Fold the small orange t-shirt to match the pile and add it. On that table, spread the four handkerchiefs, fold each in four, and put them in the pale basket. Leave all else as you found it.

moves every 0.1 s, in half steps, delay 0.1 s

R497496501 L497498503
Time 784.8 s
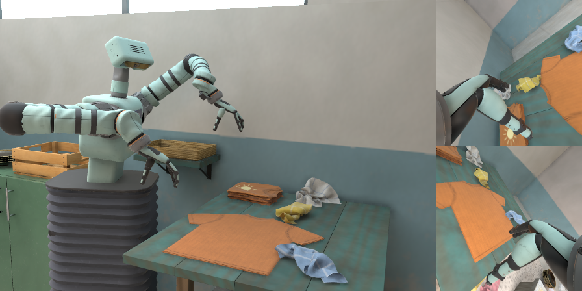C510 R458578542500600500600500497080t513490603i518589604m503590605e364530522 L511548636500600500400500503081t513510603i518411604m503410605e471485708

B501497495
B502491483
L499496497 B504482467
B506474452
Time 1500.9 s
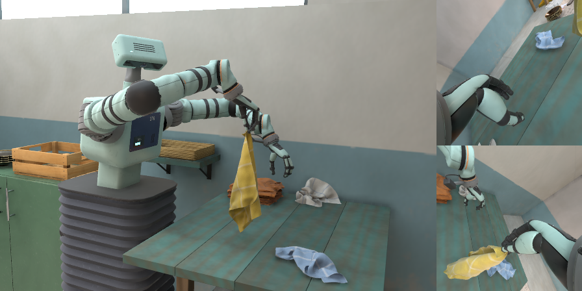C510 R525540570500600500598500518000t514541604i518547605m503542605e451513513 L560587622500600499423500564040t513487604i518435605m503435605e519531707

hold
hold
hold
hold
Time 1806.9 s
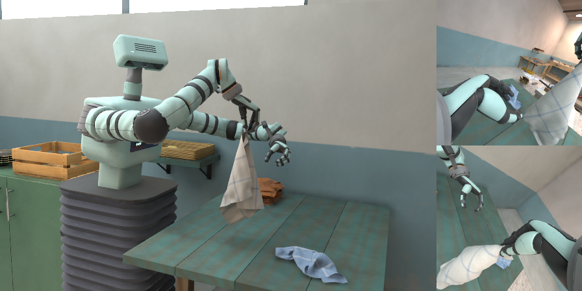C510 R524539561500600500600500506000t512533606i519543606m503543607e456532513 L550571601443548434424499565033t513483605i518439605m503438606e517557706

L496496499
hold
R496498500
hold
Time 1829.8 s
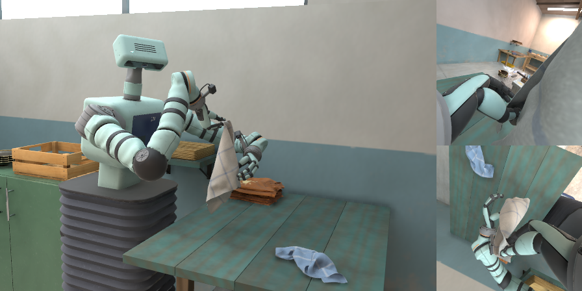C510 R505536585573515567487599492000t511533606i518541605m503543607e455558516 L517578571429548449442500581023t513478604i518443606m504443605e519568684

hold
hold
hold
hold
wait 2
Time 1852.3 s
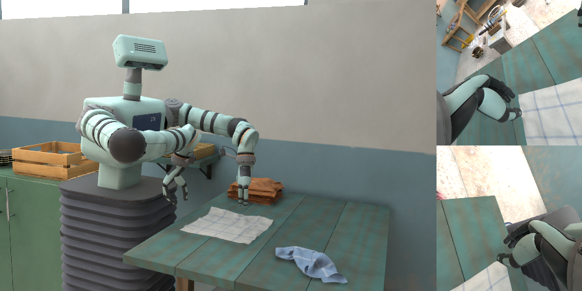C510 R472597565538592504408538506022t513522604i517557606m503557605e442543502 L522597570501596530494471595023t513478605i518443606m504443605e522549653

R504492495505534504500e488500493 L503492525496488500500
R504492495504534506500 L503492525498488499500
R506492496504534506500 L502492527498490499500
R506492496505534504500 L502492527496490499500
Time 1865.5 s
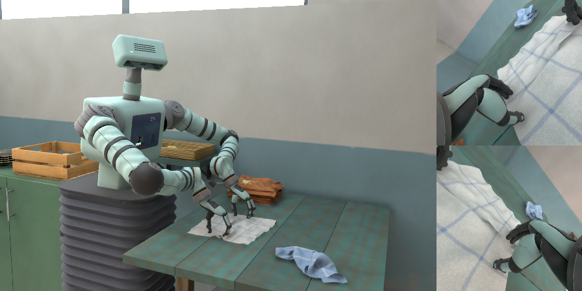C510 R503628575501600499589498454052t513509604i518575603m504571605e453569519 L526628621502600500411502546046t513488605i517429604m503431605e513568705

R496502500i500497501 Lt500503500i500502501m500501500
Ri500493503m500499500 Li501505502
hold
L497500501
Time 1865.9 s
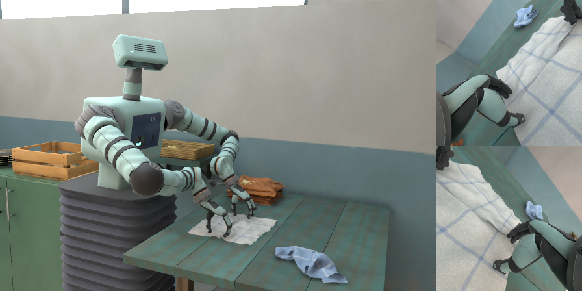C510 R503628576501600499589499454049t513509604i518572605m503571605e453569519 L526628621502600500411502546045t513489604i518431606m503432605e513568705

Li500501500
hold
Rm500499500
hold
hold
Rt500498501
hold
hold
Rt500497500
hold
Lt500501500
hold
Rt500497500m500501500
hold
hold
Rt500497500
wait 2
R500502500499500497500t500491499i500505500m500505500 L497494501
R503502499t500484499i500510500m500510500 L497486501
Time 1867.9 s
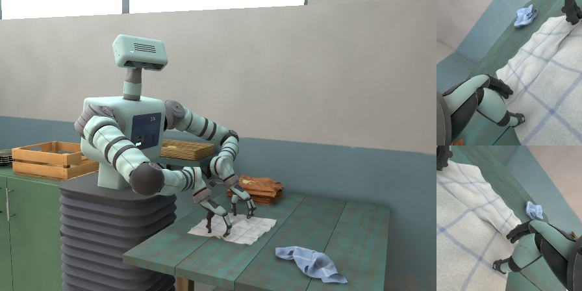C510 R503628575501600499589499454050t513508605i518571605m503571605e453569519 L526628622501600500411501546045t513489604i518433606m503432605e513568705

R501502496499500497500t501479497i500513500m500514500 L498482499
R501502496t501482497i500510500m500510500 L498482499t500499500
R503502497499500497500t501488497m500506500
R503500497499500497500t500495498m500504500 L498494499
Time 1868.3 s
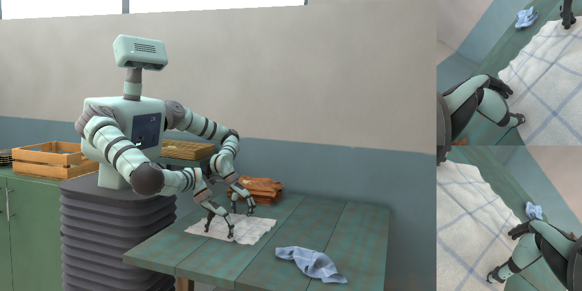C510 R504628575503600499589497454080t513487602i518585605m503584605e453570519 L526625622502600500411502546045t513490604i518433606m503432605e514567706

R504500495499500497500t500505502
R504500495t500510503i500498500m500496500
R503498497499500497500t500513504i500494501m500494500
R504500495t500513504m500494500
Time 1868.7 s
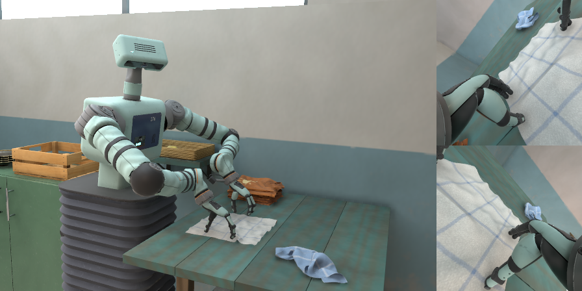C510 R506628574504600498589496454080t513487602i518584606m503583605e453569519 L526625622502600500411502546045t513489604i518433606m503432605e514567706

Rt500510503m500496500
Rt500507502i500499500
Rm500499500
Rt500505501i500501499
Rt500504501m500501500
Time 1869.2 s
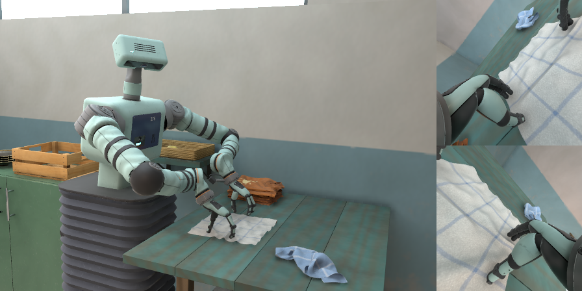C510 R506628574504600498589496454076t513491604i518580606m503578605e453569519 L526625622502600500411502546045t513489604i518433606m503432605e514567706

hold
Rt500506502m500499500
Rm500499500
R498500499t500505501 Lt500503500i500497500m500497500
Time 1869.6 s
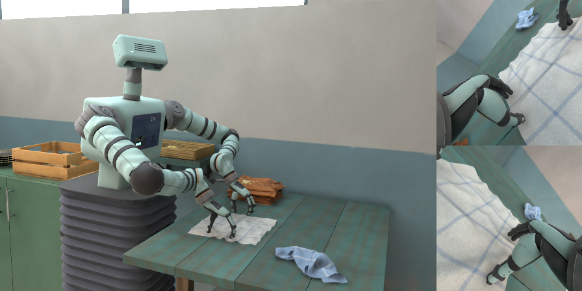C510 R506628574504600498589496454076t513490603i518581605m503578605e453569519 L526625622502600500411502546045t513489604i518433606m503432605e514567706

R498496499498498499500 L501498498500498500500t500508500i500492500m500492500
R498490499500496500500t500505501 L501496498498496499500t500513500i500487500m500487500
R500486500502496501500t500503501i500503500m500506500 L501496496499496497500t500510500m500490500
R501484498501496503500t500500501i500505500m500507500 L504498495501496498500
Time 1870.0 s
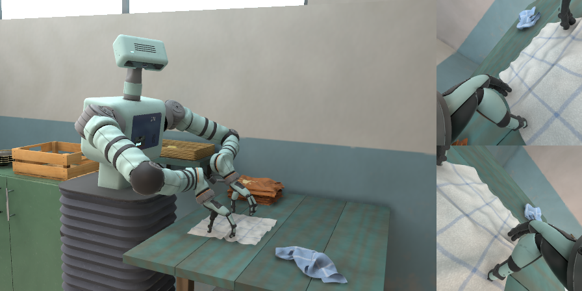C510 R506627574503600499590497456073t513495604i518582605m503579605e453568518 L527625621502600499410502544067t513500605i518420606m503421605e514568705

R507488494500494500500t500499500 L507498494500494500500
R513494490i500501500e502484494 L505500493
R507498492500498500500 L503502497
R503500497 L500504500501498498500
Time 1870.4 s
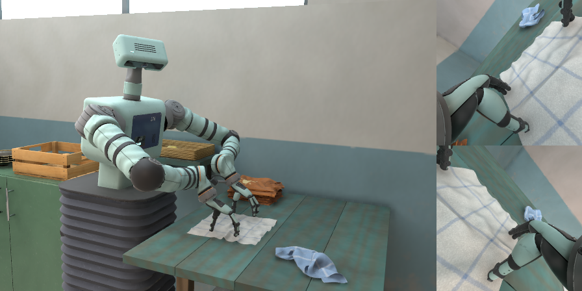C510 R509626572503600499591497459079t513494604i518585605m503585605e453565517 L528626620502600499409502542071t513502604i518419606m503419605e514568704

R500506500 L497508501
R497508501 L498508499
R497508501 L498506499
R498508499 L497506501
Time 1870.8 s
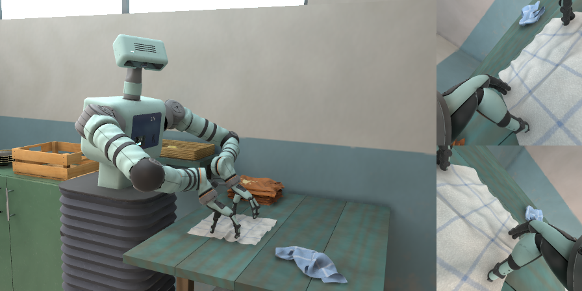C510 R509628572503600499591497459079t513493604i518585605m503585605e453566518 L528628620503600499409503541071t513502604i518419606m503419605e513570703

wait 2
L498500499
hold
Rt500503500i500497500m500497500 Lt500497500i500502500m500503500
Rt500509500i500492500m500491500 Lt500491500i500507500m500509500
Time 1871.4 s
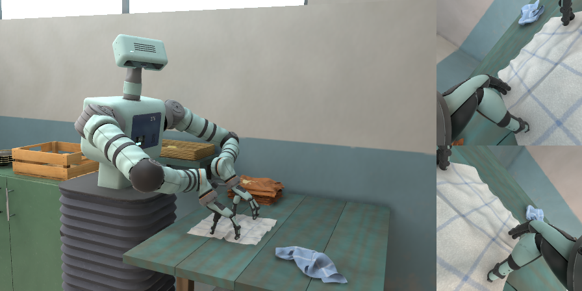C510 R509628572502600499591497459079t513493604i518585605m503585605e453567518 L528628620503600500409503541071t512502604i518419606m503419605e513570703

Rt500513500i500489500m500488500 Lt500488500i500511500m500512500
Rt500514500i500489499m500488500 Lt500487500i500510500m500512500
Rt500514500i500489500m500489500 Lt500489500i500510500m500505500
Rt500507500i500495500m500495500 Lt501495500i500504500m500505500
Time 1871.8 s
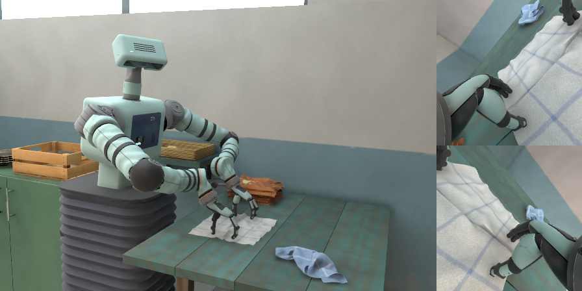C510 R509628572502600499591497459056t512503604i518572605m503571605e453566518 L528628620503600500409503541049t512492604i518431606m503432605e513570703

R498502499t501508500i500495500m500496500 Lt501496500i500504500
Lt501496500
Ri500498500 Lt501499500
Rt501503501 Lt501495500i500504499m500502500
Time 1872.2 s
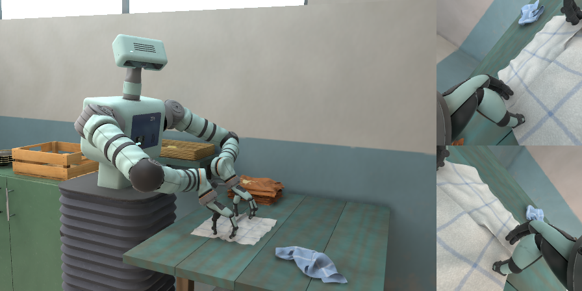C510 R509628572502600499591498459045t512508604i518565605m503566605e453566518 L528628620503600500409503541041t512489604i518436606m503436605e513570703

Rt501507501i500497500m500498500 Lt501491499i500507498m500503499
Rt501510500i500494500m500497500 Li500506499m500503499
Ri500495499 Lt501492500i500504500m500503500
Rt501510499i500496499m500497499 Lt500497500
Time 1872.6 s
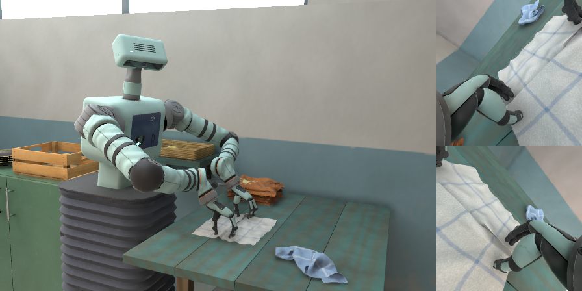C510 R509628572502600499591498459036t513513604i518561605m503563605e453566518 L528628620503600499409503541029t513482604i518442604m503439604e513570703

Rt500506500i500497500m500497500 Lm500502500
Rt500503500i500499500 Lm500502500
Rm500498500
Ri500499500m500498500 Lt500501500
Rt500501500i500500501
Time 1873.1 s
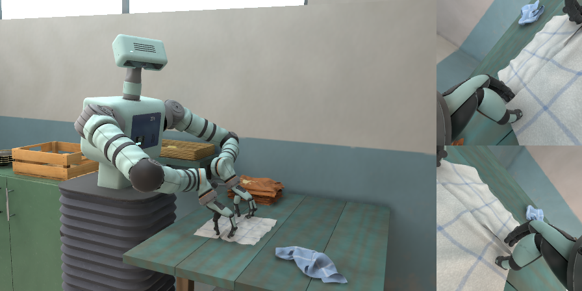C510 R509628572502600499591497459030t513516604i517558605m504559605e453566518 L528628620503600499409503541027t513481604i518443605m504442605e513570703

hold
hold
Ri500499500m500499500 Lt500501501
hold
Li500499501
hold
Li500501500m500501500
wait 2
L497500501
R496502499t500498501i500504501m500504501 Lt500504501i500496501m500496501
R496502500t500488501i500515501m500514501 L495500502t499513501i500485501m500486501
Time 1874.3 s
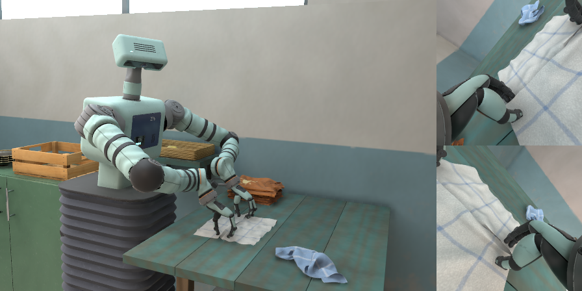C510 R509628572502600499591497459030t513516604i517558606m504559605e453566518 L528628620503600499409503541027t513481604i518443605m504442605e513570703

R496504500t500481501i500523500m500521501 L493502502t499521500i500477500m500479500
R493504502t500479500i500520499m500520500 Lt500521499i500480499m500481499
Rt500481498m500512499 L495502502t501518498
Rt501487497 L495502502t501513498m500495500
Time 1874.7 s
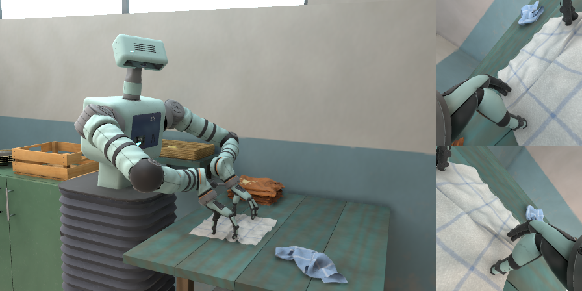C510 R508628573502600499591498459072t512497605i518582606m503582606e453567518 L527628620503600499409503541070t512502604i518419605m503420605e513570703

R495504502t501494499 L495500502t501508499
R493502502499500497500t501505501i500497500m500499500 L493500502
R493500502t500512503i500495501m500497500 L493500502499500497500
L495500502t501500500
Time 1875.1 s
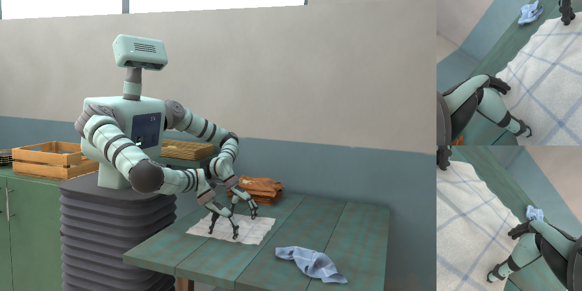C510 R507628573503600499591497459074t513494604i518580606m503582605e452567518 L526628621503600499409503541078t513509603i518418605m503418605e513571704

R496502500m500498500 L495500502t500498500
Rt500507501 Lt500497501
Lt500497501
Lt500497501
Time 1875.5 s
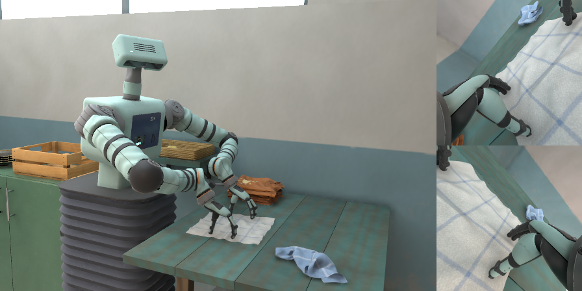C510 R507628573503600499591497459069t512497605i518578607m503580605e452567518 L526628621503600499409503541077t513507604i518418605m503418605e512571704

Lt500496501
Rt500504501i500501500 Lt500496501
Rt500503500i500502499 Lt500495501
Rt500501500i500502499m500501500 L500500500t500494501
R498498499500500500500 L500496500500500500500e505492498
R498490499 L500488500t500494500
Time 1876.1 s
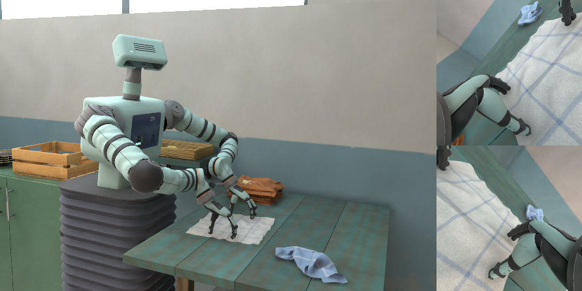C510 R507628573502600499591497459071t512496605i518580606m503580605e452567518 L526628621503600499409503541074t513505604i518418605m503418605e513570704

R497480501501500503500 L498478499501502503500t500496500
R493470502502498505500t500499500i500503500m500503500 L495470502502502505500t500501500
R486462503502494507500 L486462508504506506500t500503500
R476460506502490507500m500502500 L477458510503510508500
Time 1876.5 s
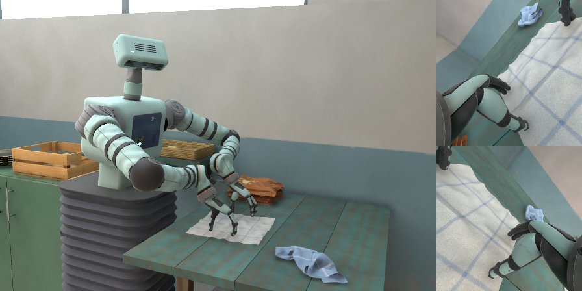C510 R506624573499600500592501460073t512497605i518582606m503582605e453564516 L525623621500600500409499542071t513501605i518418605m503418605e515566705

R465460508503488508500 L470458516503512508500
R458460509503488508500 L464460520505512508500
R455466510503488510500e497472486 L459468523505512508500
R455476510503490510500e496476488 L459478523505512508500
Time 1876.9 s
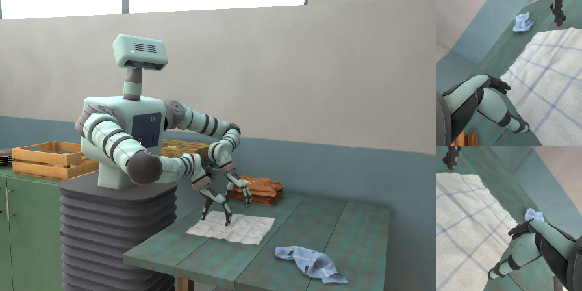C510 R498615575494600502595507469075t512496605i518583606m503583605e451558512 L519615625494600504414493550072t513503605i518418605m503418605e515559709

R457486511503488510500 L464486520506512507500
R459494512503488508500 L465492519504512506500
R460496510502488507500 L463496518504512506500
R461496511502488507500 L464496516504512506500
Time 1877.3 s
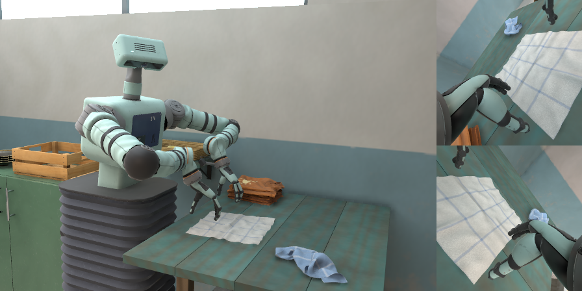C510 R489613578487599503597513477075t512496605i518583606m503583605e450556510 L510613630490599508419487558072t513503605i518418605m503418605e514556713

R469496509502490507500 L471496514504508506500
R478498507500494504500 L479498511503506503500
R488498504 L490498505501504503500
R496498500499498502500
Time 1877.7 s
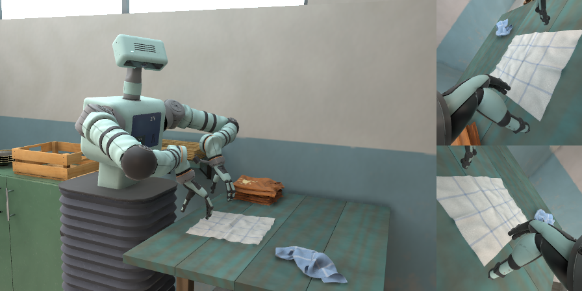C510 R483613579484599503597517484075t512496605i518583606m503583605e449556510 L505613633487599511424483562072t513503605i518418605m503418605e513555714

R498498499
hold
R500496500t500501500i500498500m500498500 Lt500498500i500504500m500503500
R513494494501502498500t500507500i500493500m500492500 L512494492501498498500t500492500i500509500m500508500
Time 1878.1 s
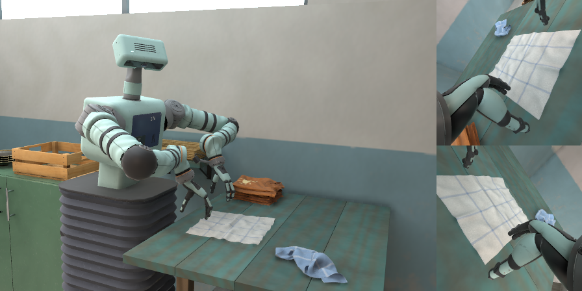C510 R483613579483598502597517484074t512496605i518583606m503583605e449556510 L505613633487598511424483562071t513502605i518419605m503419605e513555714

R528490487500504496500t500510500i500489500m500488500 L530490484499494497500t500489500i500513500m500512500
R546488481500506496500t500509500i500490500m500488500 L549486474497490497500t500489500i500507500m500512500
R560488478500508496500t500508500i500491500m500495500 L560486468496488494500t500496500i500505500m500505500
R563488475498510493500t500507500i500497500m500495500 L562488466496488494500t500497500i500503500m500503500
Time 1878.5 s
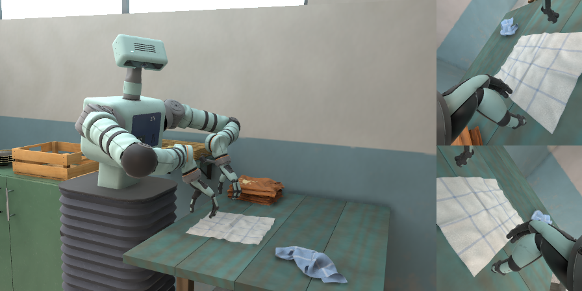C510 R493611575485599503597515480050t513507605i518570606m503570605e450554510 L515611628489599509419486557048t513491605i518430605m503432605e516555710

R561488476498510493500t500501500i500497500 L559490469496488494500t500501500i500501500m500501500
R558492478498508493500t500500499 L556490472496488494500t500496500i500503500m500503500
R554494478499508491500t500501500 L553492474496488494500t500499500i500501500m500501500
R551496479498508493500t500502500 L551496475498490495500t500498500i500502500m500501500e512500475
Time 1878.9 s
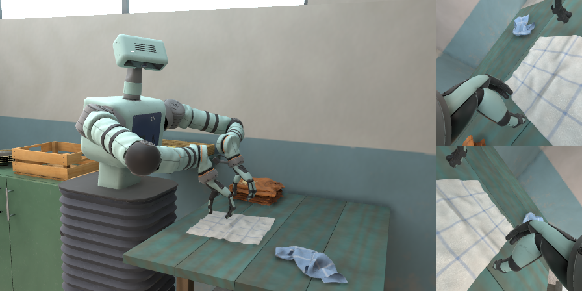C510 R507610570490600503596510473045t513510605i517567606m503567605e451553511 L529609621491599505414490550044t513489605i518433605m504434605e518555705

R550500481498506495500t500502500i500497500m500499500 L547500473498492495500t500499500i499500500
R550502483500504496500t500506499i500494499m500497499 L545504477498492495500i499500500
R548504482499504497500t500501500i500500499m500500499 L543504478499492497500i500499500
R543508483499506497500i500502500m500501500 L540508479499492497500i501500500m500499500
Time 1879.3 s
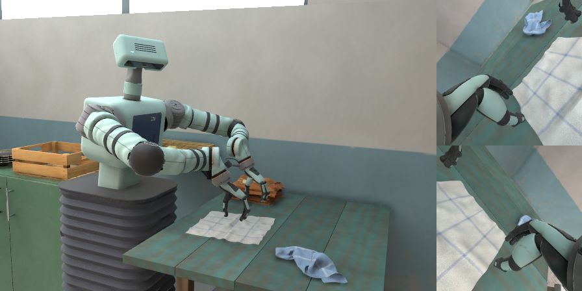C510 R519611566492600502595508469038t513514605i517563605m503565605e454554513 L540610615493600504411492544043t513489605i517433605m504434605e520556699

R543512484500506496500t500498500 L540512481497492497500
R540514486500504496500 L535514481497492497500
R537516487499504497500 L533516483500492496500
R530514490499504497500 L525514486500492496500
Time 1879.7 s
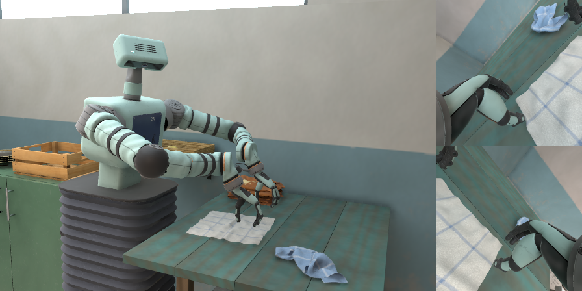C510 R529614562494600502594506465042t513512605i518566605m503567605e457557517 L549614611494600503408494539043t513488605i518433605m503433605e521559693

R518510492499504497500 L514510491
R508504497 L505502498
L500498500
hold
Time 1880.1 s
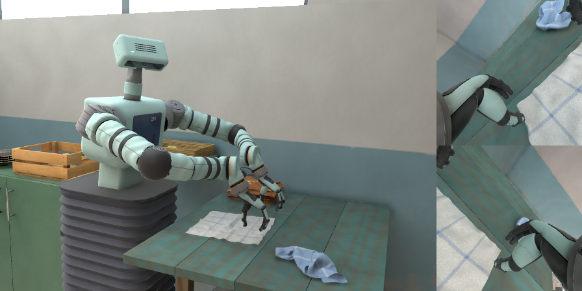C510 R532616561495600502593505464042t513512605i518566605m503567605e458558518 L551616610495600502407495537043t513488605i518433605m503433605e521560691

hold
R501506498501500498500 L497504501
R503514497 L497514501
R503520497499500497500 L499522502499500497500
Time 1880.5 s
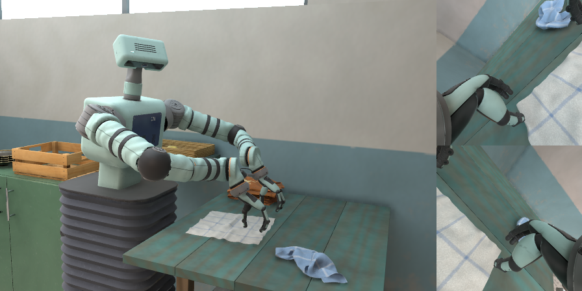C510 R532618561495600502593505464042t513512605i518566605m503567605e458559519 L551618610495600502407495537043t513488605i518433605m503433605e521561691

R505526498 L501526503498502495500
R503526499499500497500 L499524502
R500522500499500497500 L497522501
R498518499e502506505 L497518501
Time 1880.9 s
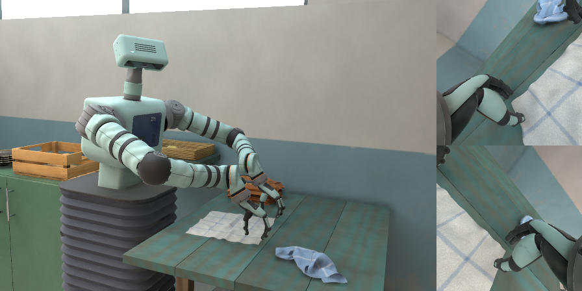C510 R533624561497600501593503464042t513512605i518566605m503567605e457563520 L551624610497600501408497538043t513488605i518433605m503433605e519565692

R498516499 L497516501
R498514499 L498514499
R497512501 L498512499
R497506501 L497506501
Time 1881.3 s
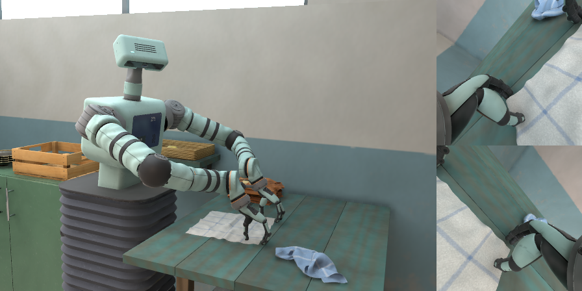C510 R534628560497600501593503464042t513512605i517566605m503567605e458564521 L551628610497600501408497538043t513488605i518433605m503433605e518567691

R497504501 L497502501
Lm500501500
hold
Ri501501500
hold
Rt500503500i501497500m500497500 Lt500497500i500503500m500503500
